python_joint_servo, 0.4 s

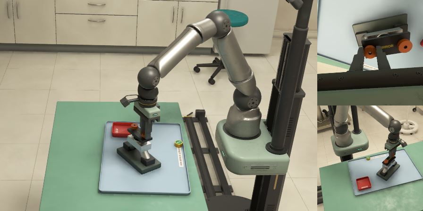R joints -13 24 24 94 -10 64 -166, 487 264 143, 0 0 -100, 42 -91 0, 25. Torso joints 368. Camera 662 1833 1106, -12 -87 -47, -99 10 6
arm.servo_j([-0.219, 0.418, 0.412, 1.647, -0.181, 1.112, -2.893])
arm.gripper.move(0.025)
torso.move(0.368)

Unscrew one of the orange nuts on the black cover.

arm.servo_j([-0.153, 0.431, 0.502, 1.645, -0.223, 1.121, -3.016])
arm.gripper.move(0.000)
